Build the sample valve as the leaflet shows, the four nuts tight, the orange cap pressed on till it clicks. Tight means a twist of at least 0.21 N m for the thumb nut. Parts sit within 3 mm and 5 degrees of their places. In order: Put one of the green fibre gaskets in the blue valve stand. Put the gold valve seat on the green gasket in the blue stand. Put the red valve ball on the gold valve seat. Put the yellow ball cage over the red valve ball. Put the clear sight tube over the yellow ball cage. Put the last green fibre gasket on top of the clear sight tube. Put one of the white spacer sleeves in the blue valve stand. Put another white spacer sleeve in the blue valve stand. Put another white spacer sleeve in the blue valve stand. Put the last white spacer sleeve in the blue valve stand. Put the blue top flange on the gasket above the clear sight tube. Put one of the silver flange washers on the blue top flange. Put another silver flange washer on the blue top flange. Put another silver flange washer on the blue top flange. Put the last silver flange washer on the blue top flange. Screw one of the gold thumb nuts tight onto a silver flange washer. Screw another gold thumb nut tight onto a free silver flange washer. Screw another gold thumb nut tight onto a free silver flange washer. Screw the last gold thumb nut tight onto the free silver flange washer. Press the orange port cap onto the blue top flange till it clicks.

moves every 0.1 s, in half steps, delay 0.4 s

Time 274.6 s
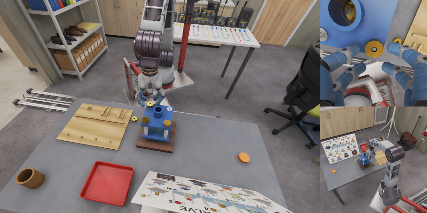C546 R497611364499600500400499492042t518471646i518529646m482526646r482475646e512506446

R490444502499524497500
R483448503500542496500
R476460508501560494500
R471476508502570492500
R469492509503576490500
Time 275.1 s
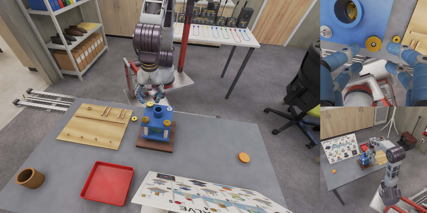C546 R497604365500600500400500499040t518472646i518528646m482527647r482472647e512506449

R469502509503580490500
R469514509505580489500
R470522512507580490500
R469534509510580489500
R470542510510580489500
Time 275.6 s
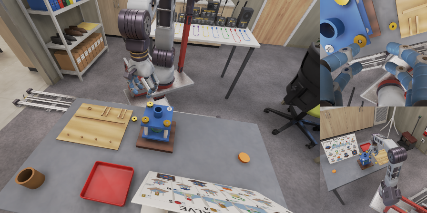C546 R489599367509600499422507562040t518472646i518528646m482528647r482472647e511505451

R469560509510578489500
R470578510512574490500
R474600507511562492500
R483610507508548493500
R490608506504526497500
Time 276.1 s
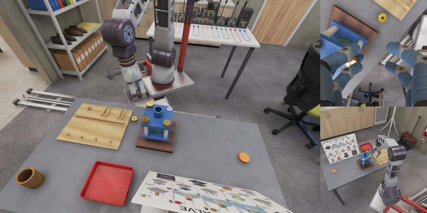C546 R482610369518598498480505598040t518472646i518528646m482528647r482472647e507506446

R496594503502510501500
R500572500
R500550500
R500526500
R500510500
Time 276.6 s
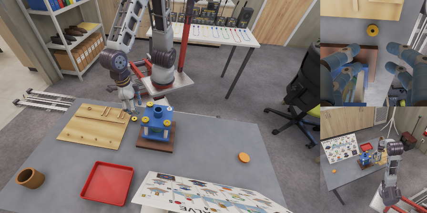C546 R478635370521598498509500600040t518472646i518528646m482528647r482472647e498510433

hold
hold
R500500500
R502510496500506500500
R504520496500510500500
R504528496501510498500
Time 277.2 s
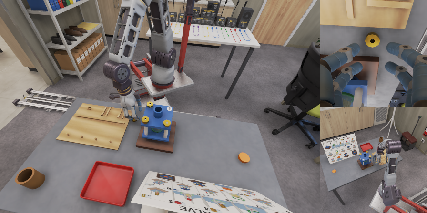C546 R479640370520598498509500600040t518472646i518528646m482528647r482472647e496512429

R505528498
R505526498500502500500
R505520498
R504516497
R503512499
hold
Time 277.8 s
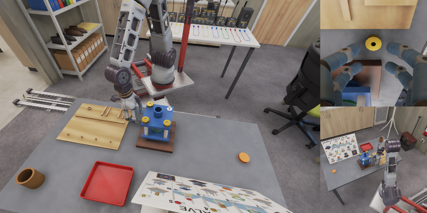C546 R480646369521598497515500599040t518472646i518528646m482528647r482472647e494514425

hold
hold
R497500501
R497500501500502500500
hold
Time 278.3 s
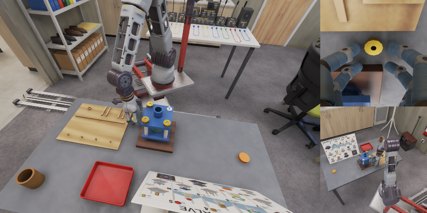C546 R480648369521598497515500599040t518472646i518528646m482528647r482472647e494514423

hold
Rt500501500i500499500m500498500r500502500
Rt500505500i500496500m500495500r500506500
Rt500508500i500492500m500492500r500509500
Rt500510500i500490500m500490500r500511500
Rt500511500i500489500m500489500r500511500
Rt500499500i500497500m500495500r500506500
Ri500501500m500495500r500505500
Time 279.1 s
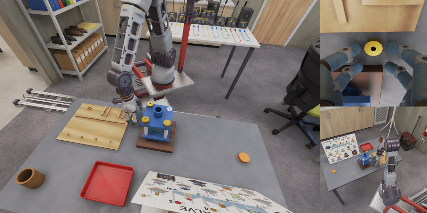C546 R480648369521598497516500599033t518476646i518525646m482524647r482477647e494514423

Rt500508497i500490497m500494497r500507497
R500502500t500516495i500482493m500485493r500515493
Rt500520493i500475489m500480490r500520489
Ri500475489
Ri500474489m500488494r500513493
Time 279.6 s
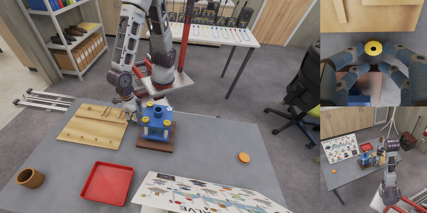C546 R480648369521598497516500599027t518478647i518522647m482514647r482487647e494514423

R500496500i500475490r500512494
R500492500
R500476500
R500456500
R500426500
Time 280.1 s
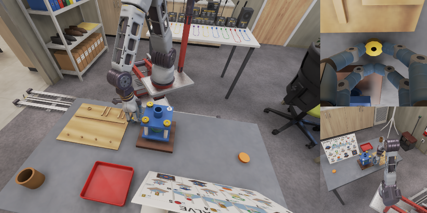C546 R480648369521598497516500599022t518482646i518520646m482506643r482495643e494514423

R498398499
R500374500500498500500
R503360499500496500500
R517362497500488500500
R536374491499476502500
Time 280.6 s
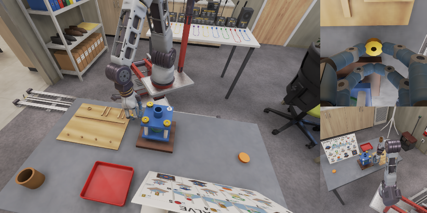C546 R480634369521598497516500599022t518482646i518520646m482506643r482495643e499510432

R561400486501460503500
R586428481501446503500
R606460477502432501500
R618488474502424501500
R616510474501424498500
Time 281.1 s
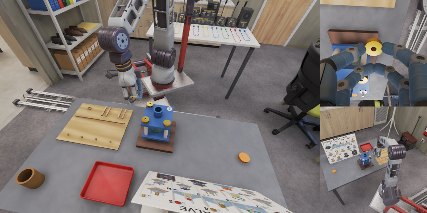C546 R485605368520598498504501600022t518482646i518520646m482506643r482495643e508506448

R607522478502430496500
R588526482503442495500
R565526486502458496500
R540518491500474496500
R518508496499488497500
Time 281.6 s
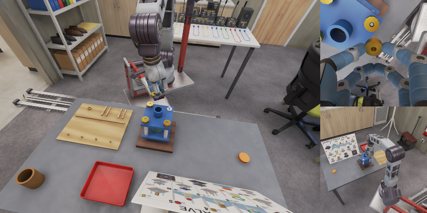C546 R511599364515598510447500585022t518482646i518520646m482506643r482495643e513506444

hold
R500500500
hold
hold
R497502496
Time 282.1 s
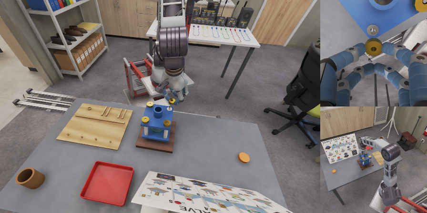C546 R523603362514598515426500567022t518482646i518520646m482506643r482495643e514507439

R494504495
R491506491
R493504492
R495504493
R496504496
R497508496
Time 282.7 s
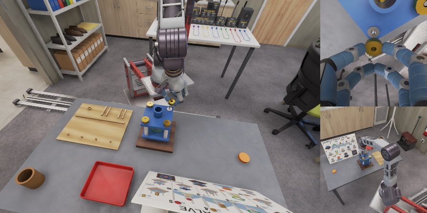C546 R522604360514598515426500567022t518482646i518520646m482506643r482495643e514508438

R499510497
R500512500
R500512500
R500512500
R500512500
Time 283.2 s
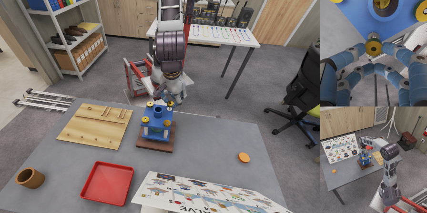C546 R522605359514598515426500567022t518482646i518520646m482506643r482495643e514508436

R500512500
R500512500
hold
R500500500i499476491
hold
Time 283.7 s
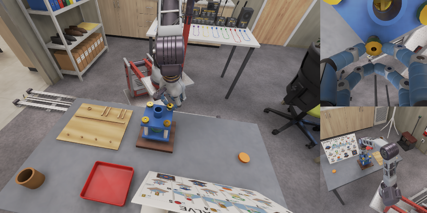C546 R522608360514598515426500567022t518482646i518520646m482506643r482495643e514508435

R502500501
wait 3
Rt500513495i499481493m500491496r500509496
Rt500504499i500493499m500497499r500503499
Rt500499500i500500501m500501500r500499500
Ri500501500
Rt500499500m500501500
Ri500501499r500499500
Rt500498500i500502500m500502500r500498500
Ri500502500
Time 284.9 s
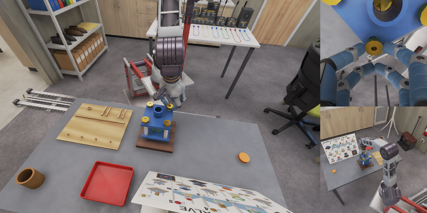C546 R522608360514598515426500567026t518480647i518522647m482508643r482493643e514508435

Ri500501500
Ri500499500m500507502r500493502
Rt500501500m500509503r500490503
R495506506494500508500i500497500m500509503r500490503
R487510512486500515500m500506502r500493502
R472508511479500519500m500504501
R461504498482500518500
R490502475487500513500t501507498
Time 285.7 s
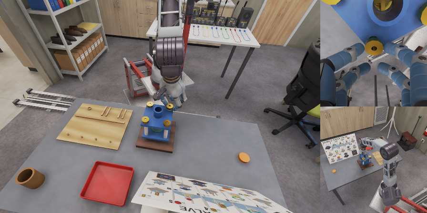C546 R521609360512598514426500567028t518479647i518523647m482517646r482483646e514508436

R530502459494500508500t501510498
R544502480t500506498r500499500
R535500515499500502500t500501500
R540498531t500499500
R546500523i500493498
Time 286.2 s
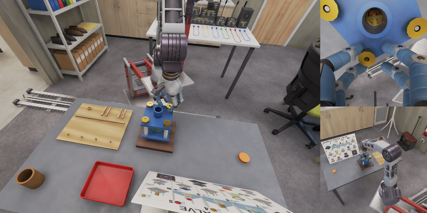C546 R519610356501600500426500567026t519479646i518521647m482520646r482480647e515507440

R513500531i500488497
R469500543t500499500i500486496
R453500521i500491498
R463502484i500499500
R461502471t500501500i500502501
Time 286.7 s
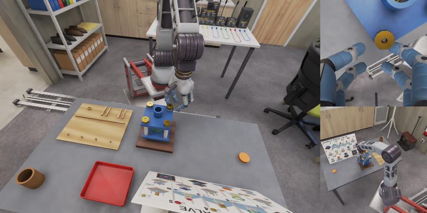C546 R527610361499600500426500567030t519480646i518526647m482520647r482480647e517506444

R454500477i500503501
R488500470t501509499
R531502457t500512498
R545502478t500505499i500499500m500499500r500501500
R535500515t500500499i500501500m500501500r500499500
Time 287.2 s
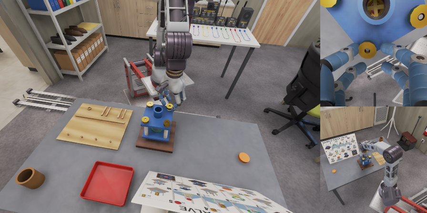C546 R516610359500600500425501567031t518473648i518520646m482520647r482479647e515506444

R541498530t500498500
R548500524i500493499m500501500
R513500531i500489498
R468500542i500486497
R453500521i500491498
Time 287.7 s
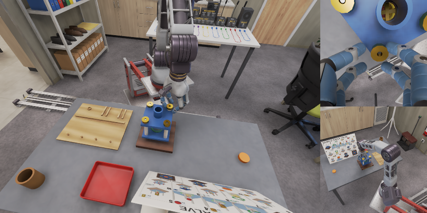C546 R525610359500600500426500567036t519480646i518532648m482521647r482479646e516507442

R465502485i500499500
R463502472i500502501
R454502477
R487500469t501508498
R531502457t500512498i500501500
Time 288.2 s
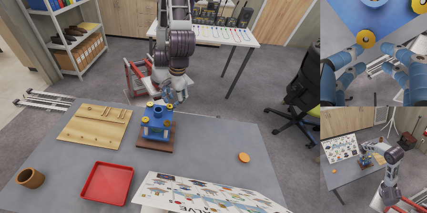C546 R521610363500600500425501567026t518475647i518518646m482521647r482479646e515506446

R546500480
R535500515t500501500
R539500529t500498500
R546502523i500493498
R513500531t500498500i500488498
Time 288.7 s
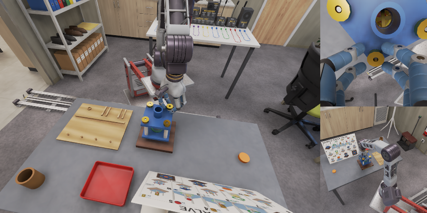C546 R521610355500600500426500567025t518482646i518523647m482521647r482479646e516507439

R469498543i500486497
R454500520i500491498
R465500485i500499500
R461502471i500502501
R453500478i500503501
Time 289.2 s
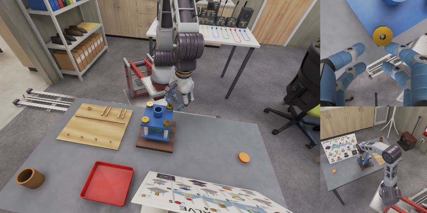C546 R523610365500600500426500567024t518479646i518519646m482521647r482479646e516506447

R487502469t501509498
R532502458t500512498
R547502479
R535500515t500500501
R539500529
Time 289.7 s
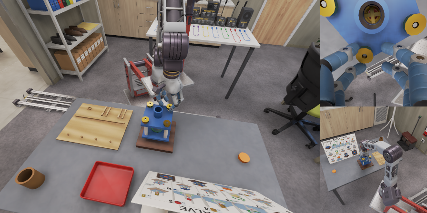C546 R516610359500600500426500567028t519476647i518520647m482521647r482479646e515507442

R546500523t500497500i500493498
R513500531i500489498
R469498543i500486497
R454500520i500491498
R465500485i500499500
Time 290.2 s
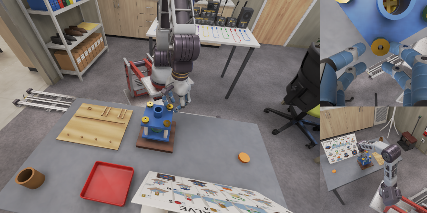C546 R527611360500600500426500567035t519480647i518531648m482521647r482479646e517507443

R461502471t500501500
R454502479i500503501
R487502469t501509498
R531502457t501512498
R545500478
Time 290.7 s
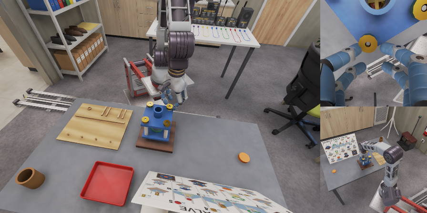C546 R518610361500600500425501566033t518470648i518519646m482521647r482479646e515506445

R537500516t500501500
R541500530t500498500
R546502523i500493498
R513500531i500488497
R469498543i500485497
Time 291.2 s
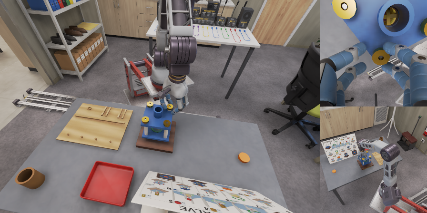C546 R522610357500600500426500567029t519482646i518527648m482521647r482479646e516507440

R453498521i500491498
R463502484i500499500
R461502471t500501500i500503501
R453502478
R477500479t500508499
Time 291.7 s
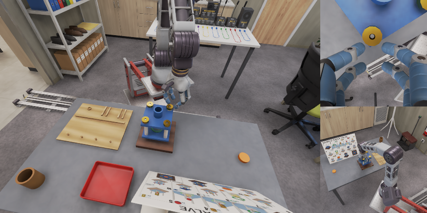C546 R522610365500600500426500567024t519478646i518518646m482521647r482479646e515506448

R510502471t500511498
R519500476t500508498
R510500489t500502499
Rt500499500
Rt500497501
